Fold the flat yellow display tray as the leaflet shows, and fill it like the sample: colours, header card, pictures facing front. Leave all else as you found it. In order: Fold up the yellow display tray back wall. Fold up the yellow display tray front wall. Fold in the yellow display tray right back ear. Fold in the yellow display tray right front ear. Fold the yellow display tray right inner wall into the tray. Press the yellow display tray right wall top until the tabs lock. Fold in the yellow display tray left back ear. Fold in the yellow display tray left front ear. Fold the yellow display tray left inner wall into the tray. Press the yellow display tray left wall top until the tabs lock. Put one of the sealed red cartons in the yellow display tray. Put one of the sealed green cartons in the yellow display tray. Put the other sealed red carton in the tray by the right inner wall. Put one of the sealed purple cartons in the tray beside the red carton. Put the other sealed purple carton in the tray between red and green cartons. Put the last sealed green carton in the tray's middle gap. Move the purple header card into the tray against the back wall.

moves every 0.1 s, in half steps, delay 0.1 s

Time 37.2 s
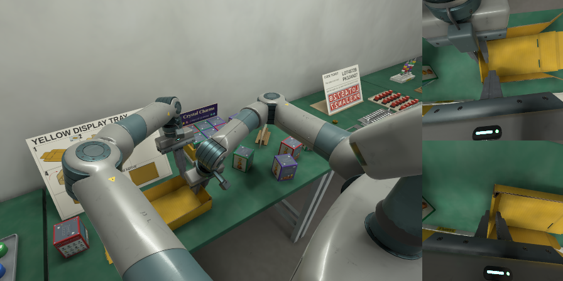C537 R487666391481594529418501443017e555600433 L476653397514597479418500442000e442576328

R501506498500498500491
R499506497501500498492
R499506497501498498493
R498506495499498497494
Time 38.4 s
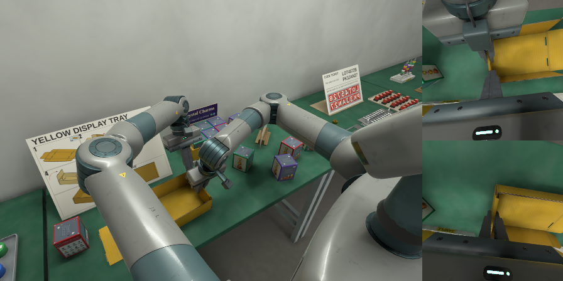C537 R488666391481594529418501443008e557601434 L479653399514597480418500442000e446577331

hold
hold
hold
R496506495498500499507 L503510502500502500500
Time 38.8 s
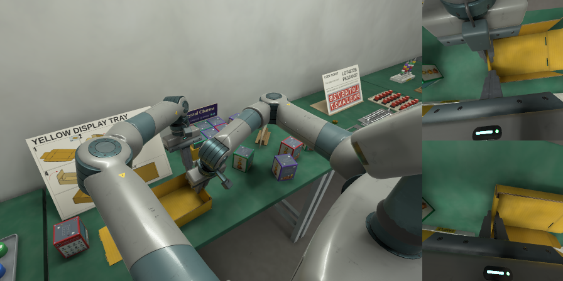C537 R488666391481594529418501443008e557601434 L479653399514597480419500442000e446577331

L509522505
R496508495 L509534505
R498510496 L505538503
L502542501
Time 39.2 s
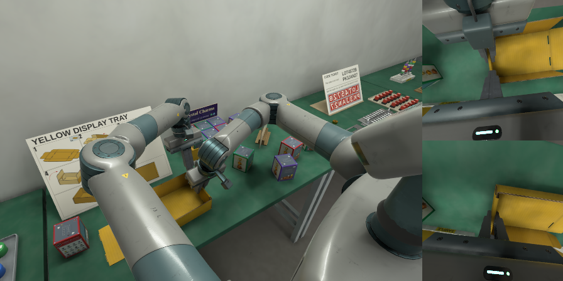C537 R488666391481594529418501443008e557601434 L480656400514597480418500443000e447579332

L502550501
L502554501
L502556501
hold
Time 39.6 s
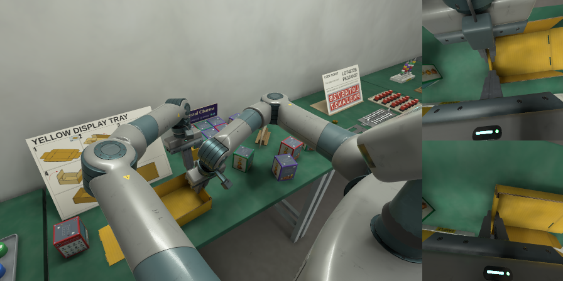C537 R488666391481594529418501443008e557601434 L480656400514597480418500443000e447580333

hold
R498502503500500500500 L498502503500500500510
R498502503500500500507 L498502503500500500505
hold
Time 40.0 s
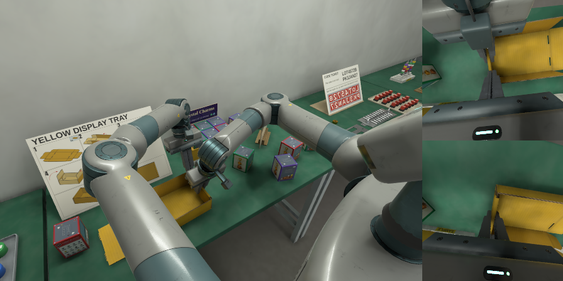C537 R488666391481594528418500443009e557601434 L479656400513597480418499443010e447580333

hold
hold
L504498498
L507492499
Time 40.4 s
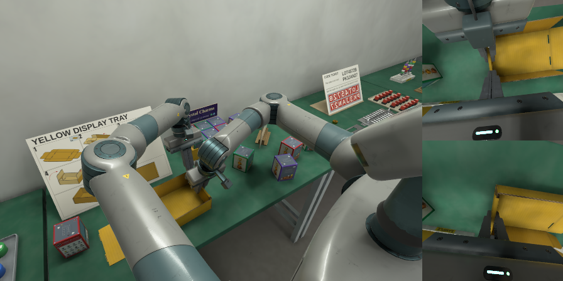C537 R488666391481594528418501443009e557601434 L480656400514597480418499443000e447580333

L509492500
L511494501
L507504499
L503514499
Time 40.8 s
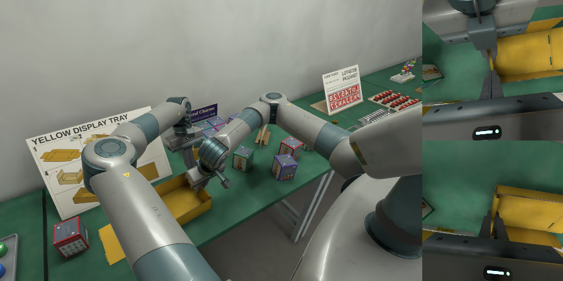C537 R487666392481594528418501443009e557601434 L481655401513597480418500443000e448579333

L501526498
L501534498
L501544498
L499550497
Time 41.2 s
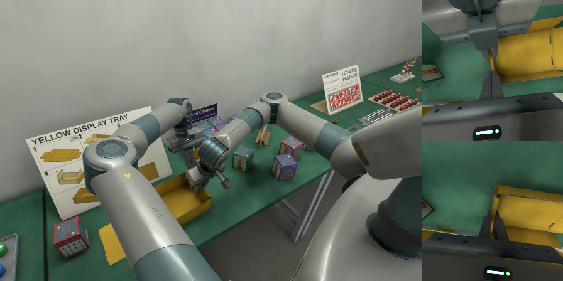C537 R488666392481594529418501443009e558601434 L481656401513597480418500443000e448580333

L499554497
L499554497
R498500499500500500507
hold
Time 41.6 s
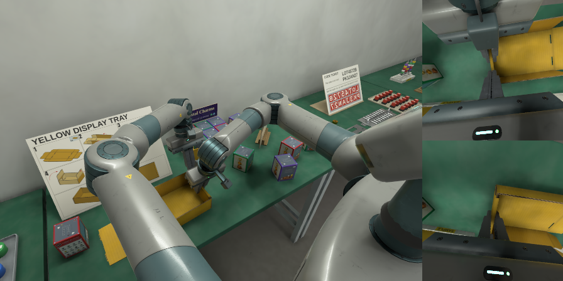C537 R488666392481594529418501443009e558601434 L481656401513597481418499443000e448580334

hold
hold
L501552498
hold
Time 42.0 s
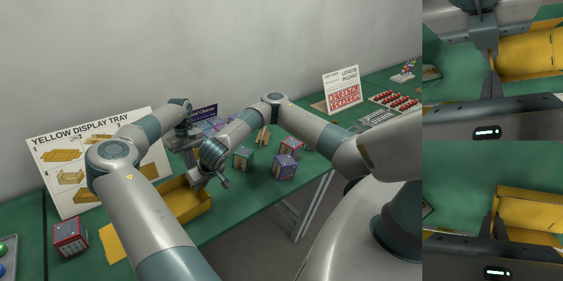C537 R488666392481594529418501443009e558601434 L481657401513597481418499443000e448580334

hold
R500500500498500499490 L500526496
R499500497498500499525 L494502494501500498500
R500500496 L483482493
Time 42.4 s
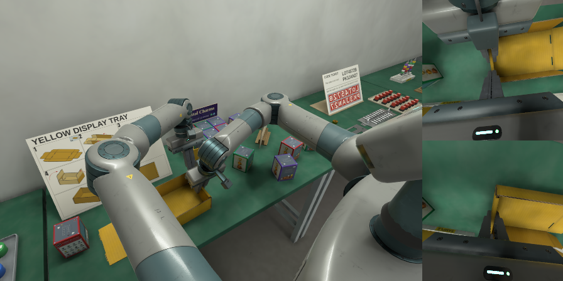C537 R488666392481594529418501443009e558601434 L481657401513597480418499443000e448580334

R501496494499500502525 L464468491
R502470492499500502500 L430464481508500498500e457478458
R502444492 L399472471515498497500e433486432
R501424494 L368486462523498497500e413492407
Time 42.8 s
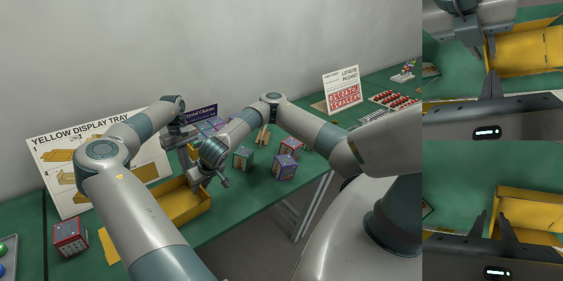C537 R487665392480594528418500443036e558601434 L474653400514597482418501443000e445578331

R494426490498500496490 L350496456525498496500
R461452471485500487500 L343504452526498499500
R430494449468500475490 L345508449526498499500
R435558452458500469500 L345514445526498499500
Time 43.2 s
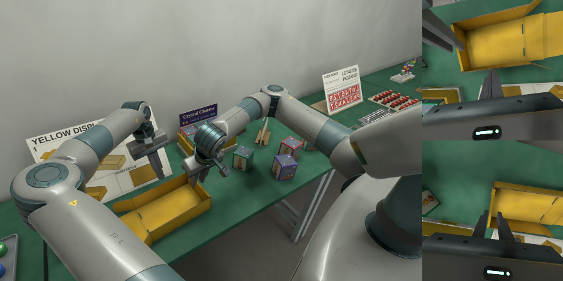C537 R485654389484596524418500443015e556593434 L449652393516599497419511442000e430577313

R463608472455500470530 L350516445524498498500
R492616493468502480500 L381514454520498497500
R504594500 L423508470514498499500
R504560500494500499500 L463504484
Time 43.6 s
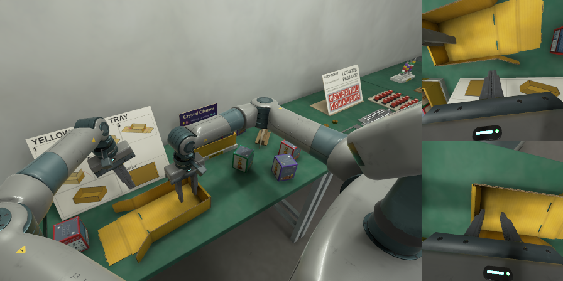C537 R477669384500600501418501443045e549603429 L426655384518598510420520444000e418582294

R505538498
R503522499
hold
hold
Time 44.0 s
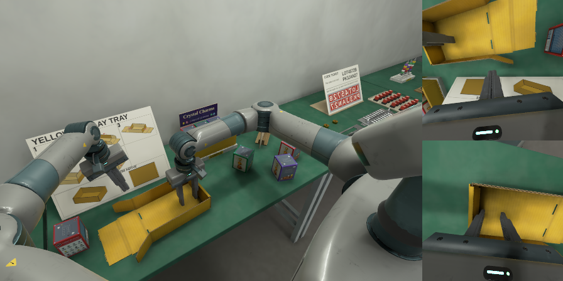C537 R478673384500600500418500443045e549607429 L423654383517598513420521444000e416583289

hold
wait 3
L501498503
L502498504
hold
